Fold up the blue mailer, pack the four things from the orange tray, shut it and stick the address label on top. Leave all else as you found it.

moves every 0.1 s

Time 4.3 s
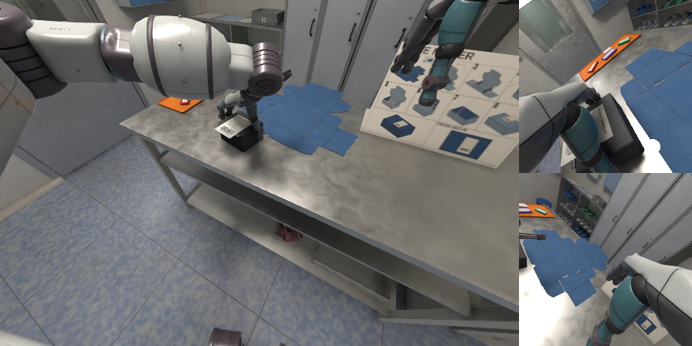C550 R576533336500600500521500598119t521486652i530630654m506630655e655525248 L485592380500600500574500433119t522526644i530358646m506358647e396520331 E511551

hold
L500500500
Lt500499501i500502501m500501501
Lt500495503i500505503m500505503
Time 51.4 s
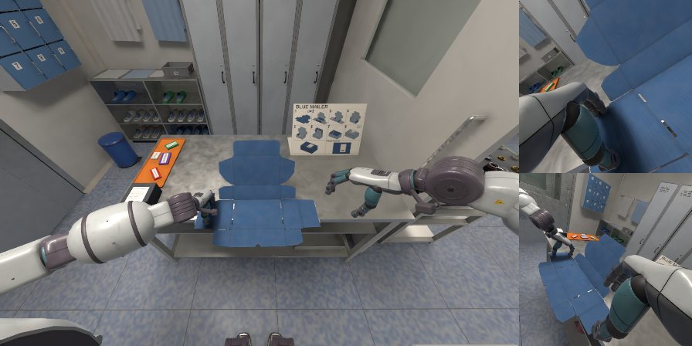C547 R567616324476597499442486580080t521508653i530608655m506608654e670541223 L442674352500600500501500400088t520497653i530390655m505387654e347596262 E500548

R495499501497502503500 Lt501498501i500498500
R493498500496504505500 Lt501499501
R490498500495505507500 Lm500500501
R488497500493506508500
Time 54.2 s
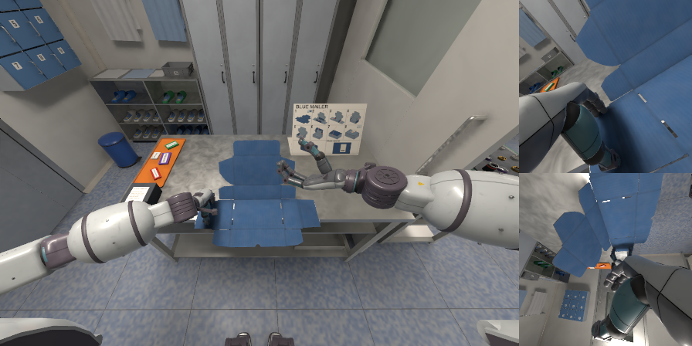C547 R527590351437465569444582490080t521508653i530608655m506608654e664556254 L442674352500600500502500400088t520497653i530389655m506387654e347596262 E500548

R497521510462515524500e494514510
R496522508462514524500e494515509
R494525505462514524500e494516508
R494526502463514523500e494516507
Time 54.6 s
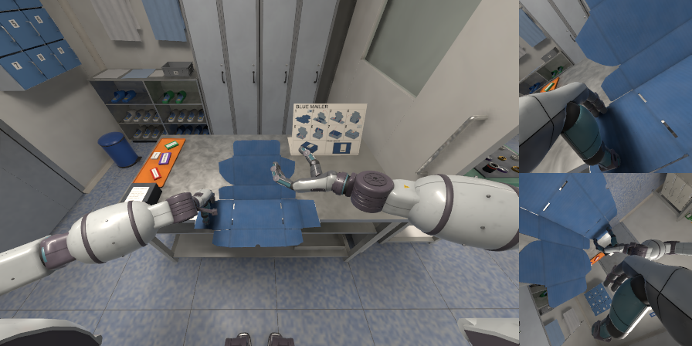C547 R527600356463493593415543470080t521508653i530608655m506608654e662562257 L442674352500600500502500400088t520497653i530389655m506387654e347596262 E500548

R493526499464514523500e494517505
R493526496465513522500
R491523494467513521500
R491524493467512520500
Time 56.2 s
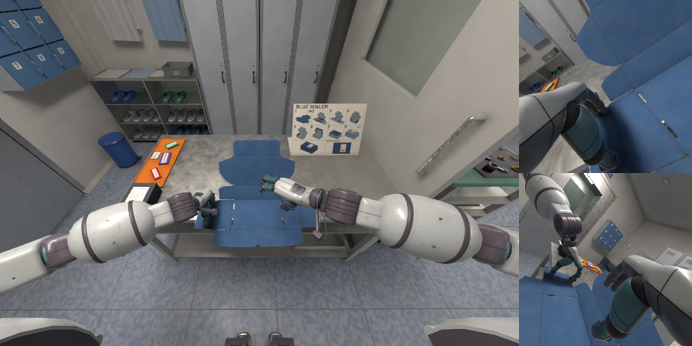C547 R513632339467587537429452550080t521508653i530608655m506608654e653586260 L442674352500600500502500400088t520497653i530389655m506388654e347596262 E500548

R496504497492503504500
R497503499494502503500
R499502500
hold
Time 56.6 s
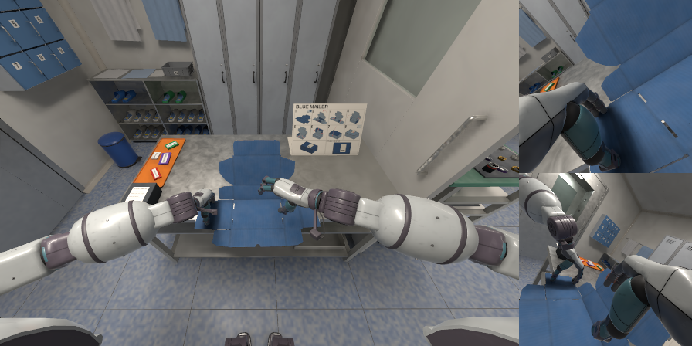C547 R512634338464588531433453557080t521508653i530608655m506608654e653587260 L442674352500600500502500400088t520497653i530389655m506388654e347596262 E500548

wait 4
R499500501
hold
hold
R499501501
hold
R498502502
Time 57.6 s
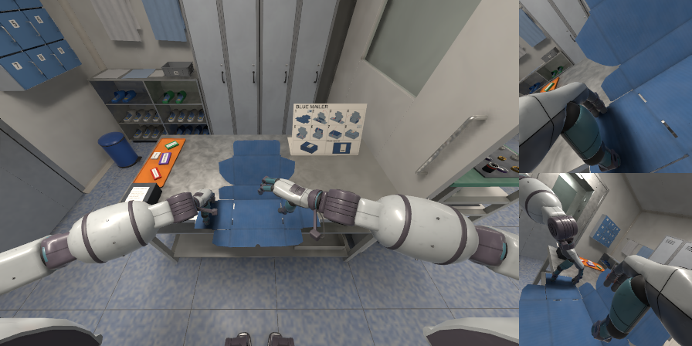C547 R512633338464588531432453557080t521508653i530608655m506608654e652587260 L442674352500600500502500400088t520497653i530389655m506388654e347596262 E500548

R491514509
R482529516499501500500
R477537521e476531517
R476538522e475529516 L499511499499500500500
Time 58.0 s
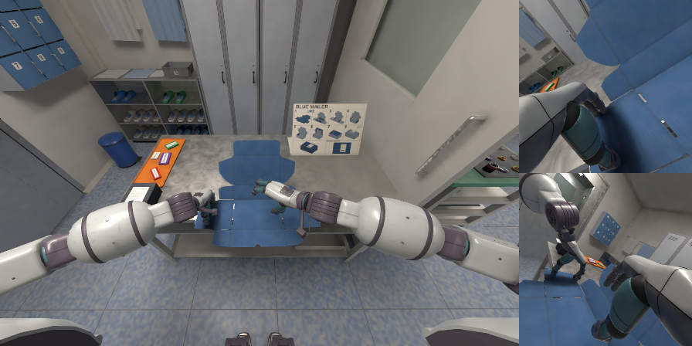C547 R505645344465588530433453558080t521508653i530608655m506608654e646595264 L442674352500600500502500400088t520497653i530388655m506387654e347596262 E500548

R476538521
R477537520500500501500
R480537518
R484535515 L499510498
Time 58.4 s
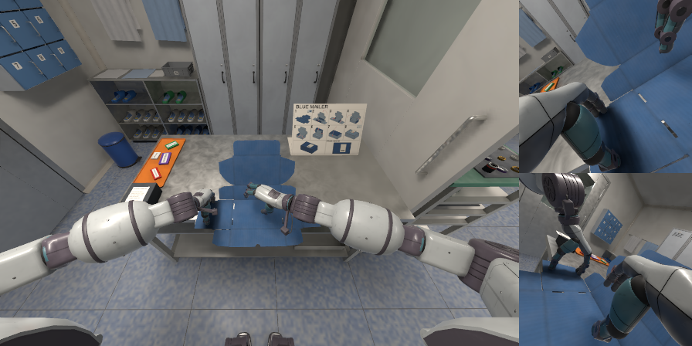C547 R496661352464588530433453558080t521508653i530608655m506608654e635607270 L442674352500600500502500400088t520497653i530389655m506388654e347596262 E500548

R490530509 L499505498
R497524503 L499498498
R500518501 L500489499i500499500
R500513500 L500480500t501501500
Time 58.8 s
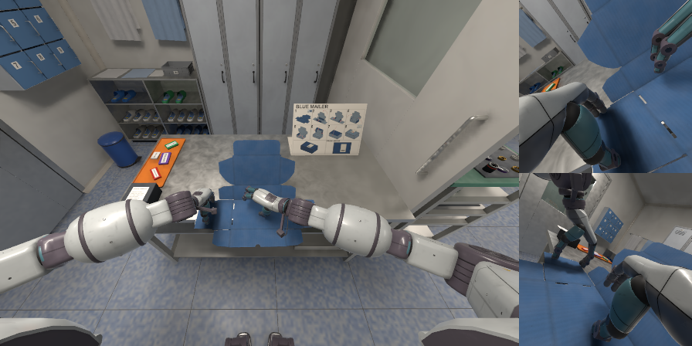C547 R494668354464588530433453558078t521510653i530608655m506608654e630613270 L442670351500600500502500400089t521496654i530388655m506387655e347595262 E500548

R500514499t500498501 L500485500
hold
R499501502500500500500t501494501 L499502502
R499501503t501492501 L499501503500500500500
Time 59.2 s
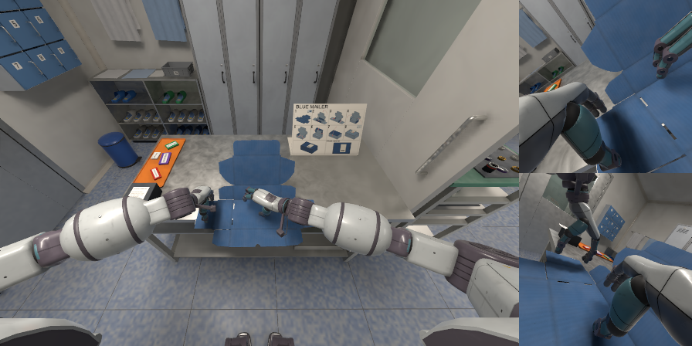C547 R495668353465589529432455558077t521510654i530608655m506608654e631611271 L442668351500600499502499400089t521497654i530387655m505387655e346594262 E500548

Rt501491500
hold
hold
R501505499t500494499
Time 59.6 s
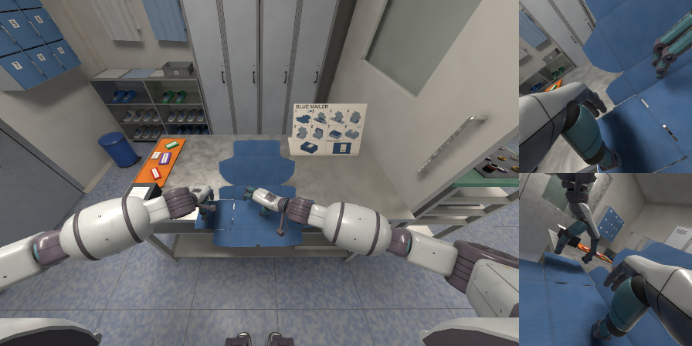C547 R494668354465589529433454558079t522509654i530608655m506608654e630612271 L442667352500600500502500400089t521497654i530387655m505387655e346594262 E500548

R501510498501500501500t500494499 L501501500
R502516497502500501500 L501500500
R502517498t500493500
hold
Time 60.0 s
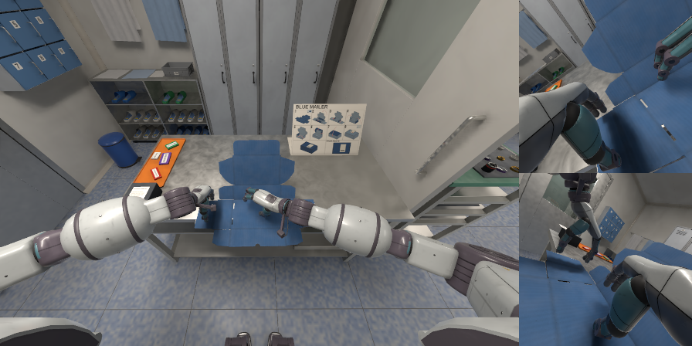C547 R495669354465589530432454557074t521514653i530608655m506608654e630612271 L442667352500600500502500400089t522497654i530387655m505387655e346594263 E500548

Rt501487500
R499514502t501485500 L500501502
Rt501484500
Rt501483500
Rt501481500 L499500502
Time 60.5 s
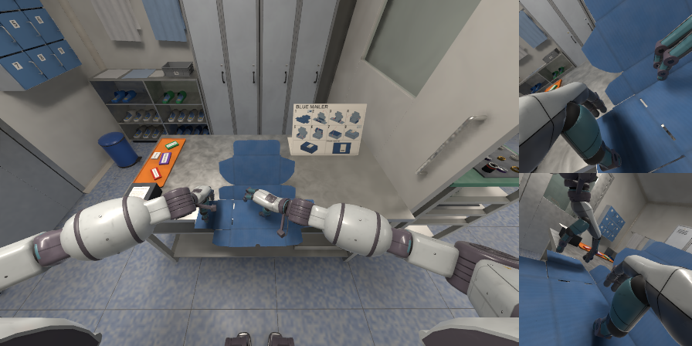C547 R495669353466589529432455558074t521514653i530608655m506608654e631612271 L442667352500600500502500400089t522497654i530387655m505387655e346594263 E500548

Rt501480499 L499499502
Rt502479499
Rt502478498
Rt502478498
Rt502477498
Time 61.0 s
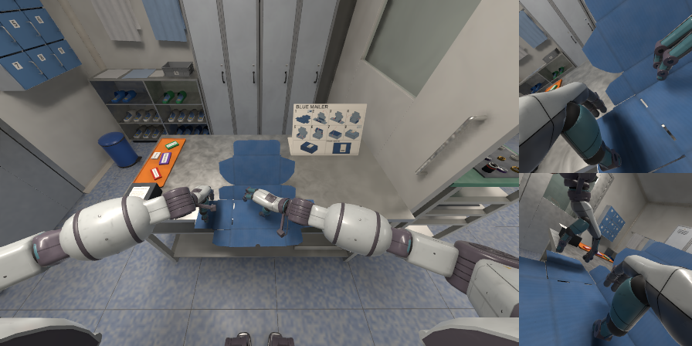C547 R495669353466589529432455558076t521512653i530608655m506608654e631612271 L442667352500600500502500400089t522497654i530387655m505387655e346594263 E500548

R500513500t502477498 L494498507502501493500t500498500i500502500m500503500
R500511500 L484494515505502482500t500494500i500506500m500507500
R500509500t503477498 L476490521507503474500t500491500i500509500m500510500
Rt503479498 L473488523508504470500t500490500i500510500m500511500
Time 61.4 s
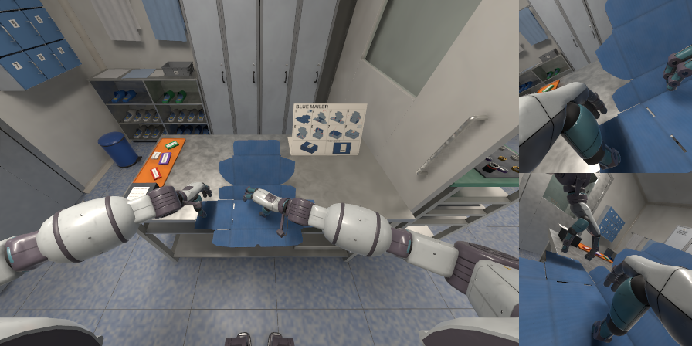C547 R495668353465589530432454558078t521510653i530608655m506608654e631612271 L438665356521598505499505400078t522492654i530393655m505394655e339586255 E500548

L475489523508504469500t500490500i500511500m500506500
Rt503482498 L479492523508504469500t500492500i500504500m500505500
Rt504482497 L487496522507503473500t500498500i500504500m500504500
Rt504483497 L495500520506502478500t500498500
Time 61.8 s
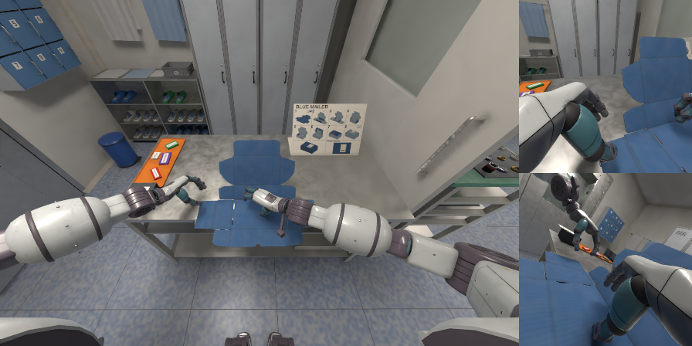C547 R495668354465589530432454557078t521509653i530608655m506608654e631612270 L432661366560580511498515401060t522482654i530402655m505402655e335578251 E500548

L502504518505502482500i500503500m500501500
Rt504485498 L504505516504502484500t500490499i500508499m500503499e507499524
Rt504486498 L510510519504503481500t500498500i500501500m500501500e514512528
L520517524504505476500i500498500e525528537
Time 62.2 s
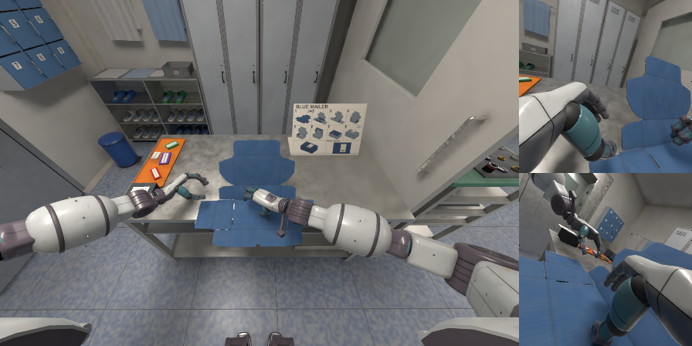C547 R495669354465588531432453557079t522509651i530608655m506608654e630612270 L435662374579560513499522402050t522477653i530408654m505405654e338578262 E500548

Rt503485498 L529517522504504479500m500499500e527535532
L535511511502500490500t500502500
L537506502501496498500
L538502499502496500500
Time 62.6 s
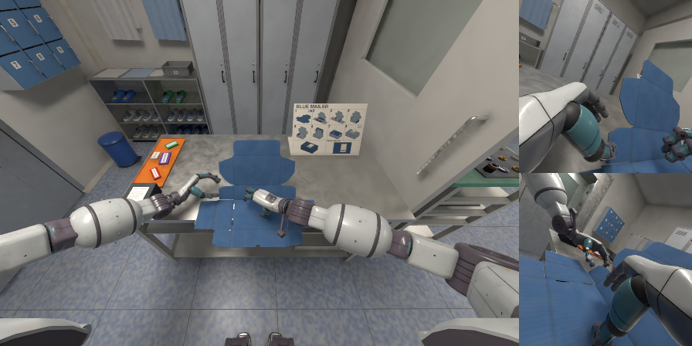C547 R495669353465589530432454557080t523508650i530608655m506608654e630612269 L449665379589544513501525403056t521480653i530404655m505404654e347590269 E500548

L538504498502496500500
L537505500501496500500
L534506498501496500500
Rt502486499 L530504494503497501500
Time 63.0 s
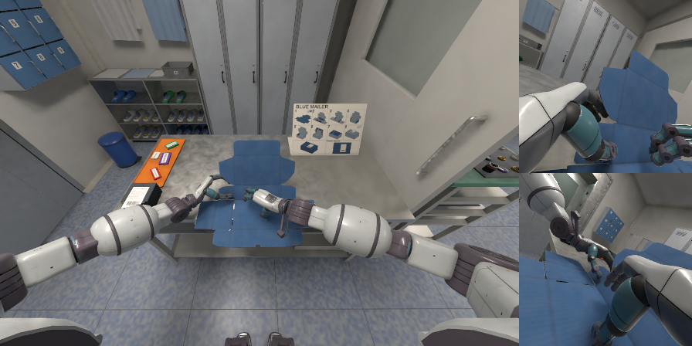C547 R495669353465588530432453557080t522507650i530608655m506608654e630613269 L465667378588543518506527404056t521480653i530404655m505404654e354605264 E500548

L520503488504498501500
L510501485505499500500
L504502483505499500500
L504502482506499500500
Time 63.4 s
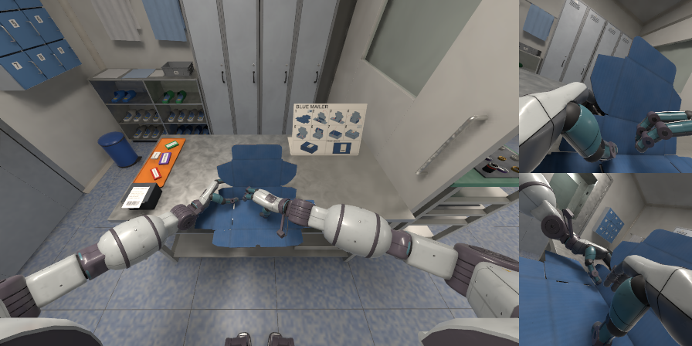C547 R495669354464588530432453557081t522507650i530608655m506608654e631613270 L471667372588543522507534406056t521480653i530403655m505404654e358614255 E500548

Rt501486499 L505502482506500500500
L505502482505500501500
L503504487504500501500i500501500
L502509494
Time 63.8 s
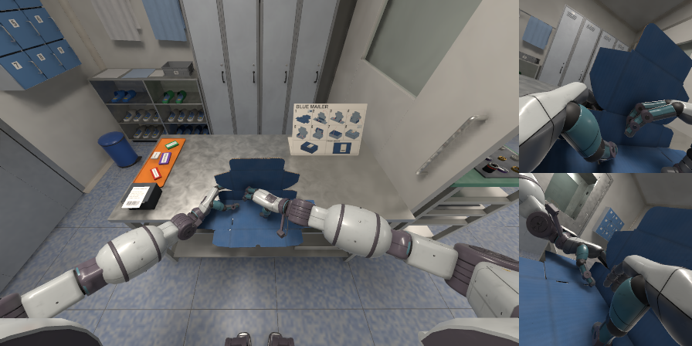C547 R495669353465588530432453557081t522507649i530608655m506608654e631613270 L472668365587542526508541409056t521480653i530404655m505404654e358618248 E500548

Rt501485499 L501512499
L501513501
L500512501
L500514500t498501500
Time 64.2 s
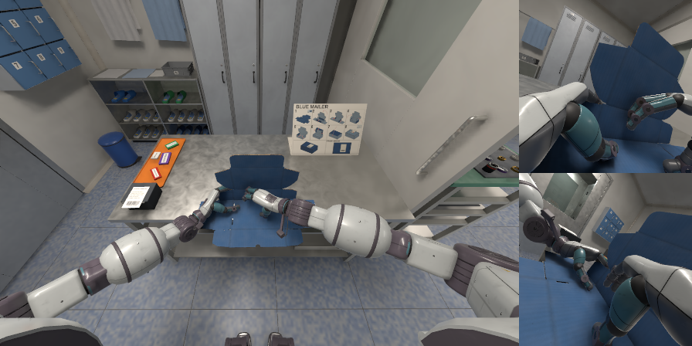C547 R495669354464588531433453557081t522507649i530608655m506608654e630613270 L472672366587541526507542409055t525479653i530403655m505404654e359618250 E500548

L501515499499500500500t496502500
Lt492504500
Lt489506500
Rt503485499 Lt487508500
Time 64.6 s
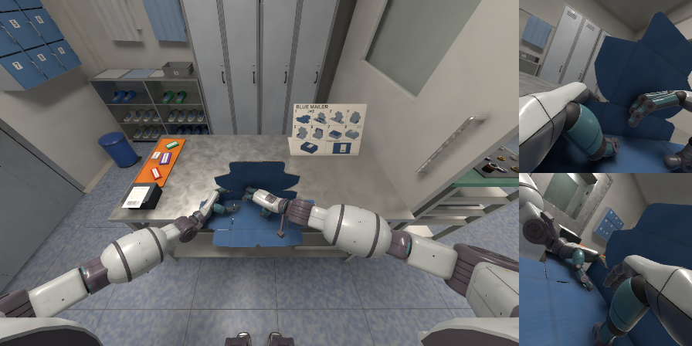C547 R495669354464588531433453557080t521507649i530608655m506608654e630613270 L472674366588541525507540409051t530475653i530404655m505404654e359618251 E500548

R502508500 Lt485509500
R502499500 L502509501t483510500
R502485499 L502511501t482511500
R502478487t502490499 Lt480512499
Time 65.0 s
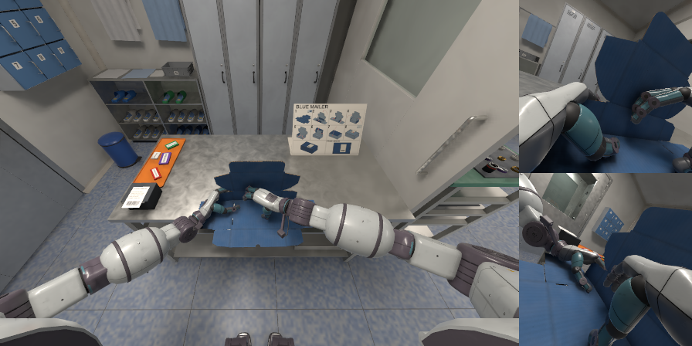C547 R495665352464588531433453557094t523494649i530608655m506608654e631612270 L472673365588541525507540409051t530475653i530404655m505404654e359618251 E500548

R503480468t499505503 Lt478513499
R504491451t498510504e515503466 Lt476514499
R505497444t498512504 Lt475514498
R504500441t499509502 L502512500t474515498i500501499
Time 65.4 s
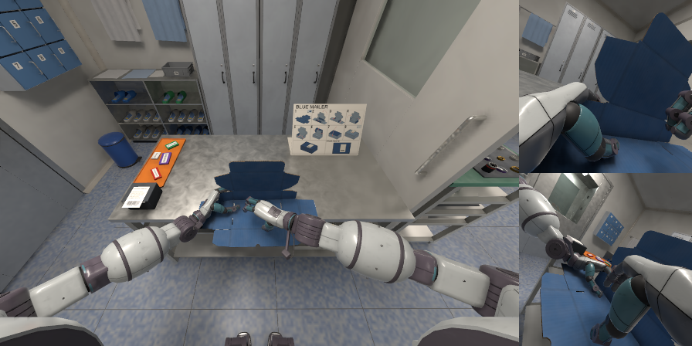C547 R496661332464588531433452557084t522504653i530608655m506608654e637613257 L472673366588540525508539408052t528476653i530404655m505404654e359617252 E500548

R504502441 Lt473515498
R503509449 Lt472516497
R503523460 Lt471517497
R501534477e497510473 Lt470517497i500499501
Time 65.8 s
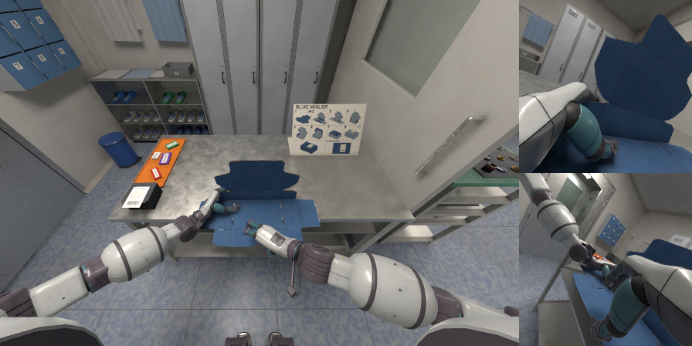C547 R497667311464588531433452557080t522507653i530608655m506608654e639617238 L472673366588540525508539408051t526476653i530405654m505404654e359618252 E500548

R500540495 Lt469518496
R500532510 Lt469519496
R499517519 Lt469519495
R499501523 Lt468520495
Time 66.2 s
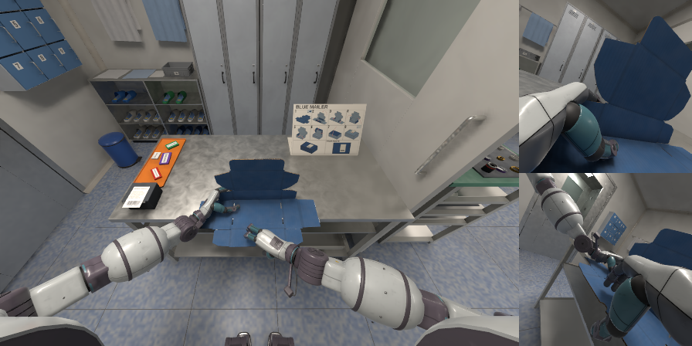C547 R497677315464588531433452557080t522508653i530608655m506608654e636621236 L472673366588540525508539408053t525477653i530404655m505404654e359618252 E500548

R500494520 Lt467520495
R500488514 Lt481513499i500502500
R500482510 Lt493500500i500506499m500503500
R500476511 Lt496491499i500510499m500505499
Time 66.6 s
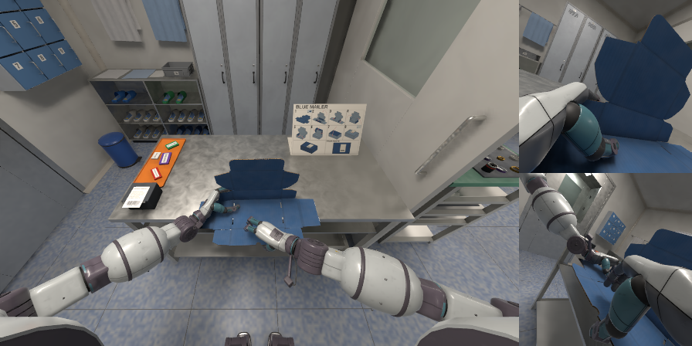C547 R497671320464588531433453557084t523504653i530608655m506608654e637618242 L472674366588540525508539408047t529474653i530407654m505405654e359618252 E500548

R500473515t498504500 Lt495493499
R499473521 Li500507499m500505499
R499475527t497507500 Lt491502500i500504500m500505500
R499480532t497509500 Lt491505501i500503500m500503501
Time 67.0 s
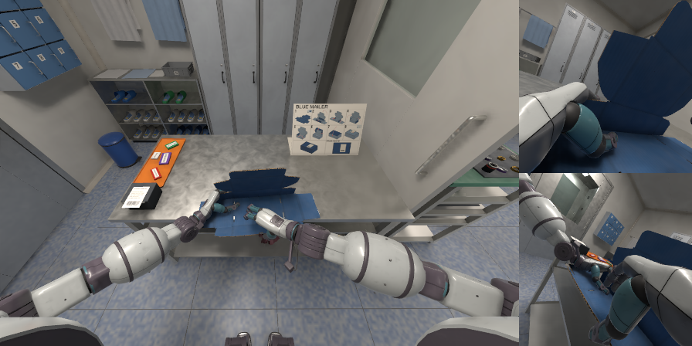C547 R498660328464588531433453557086t523502653i530608655m506608654e639614250 L472675366587541526508540409033t530464651i530411654m506412653e360619251 E500548

R499486536t497511500e499485534 Lt492508502i500502500
R499495538500499500500t497511500e496488532 Lt492509502i500501500m500499501
R499503538e493493527 Lt493510501
R500501531t497508500e495494520
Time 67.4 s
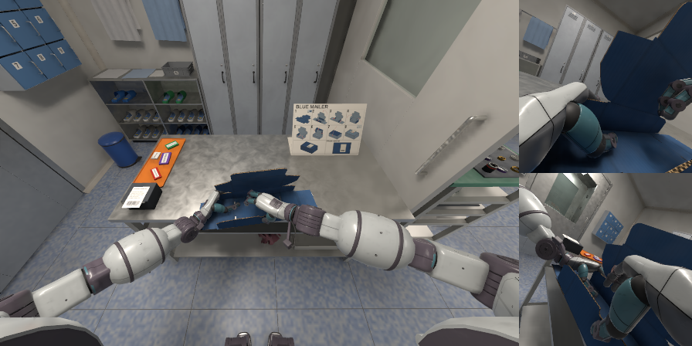C547 R498659343464588530433453557078t522509653i530608655m506608654e638609262 L472675366587541526508541409034t529465652i530411655m505411655e360619250 E500548

R502492521e500490515 Lt492511501i500501500
R505478511e507484511
R506464503t497505501 Lm500499500
R505469499
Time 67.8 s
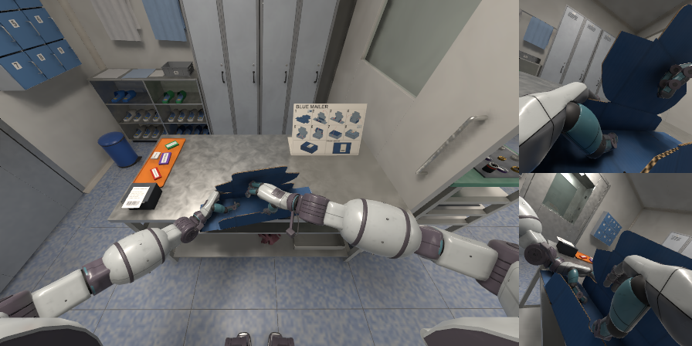C547 R500647346464588531433453557075t520512653i530608655m506608654e640603267 L472674366587541526508541409035t529466651i530410655m505411655e360619250 E500548

R503485499t498502500
R500498499t501496500
Rt502494500 Lt492511502
Rt502495500 Li500501500
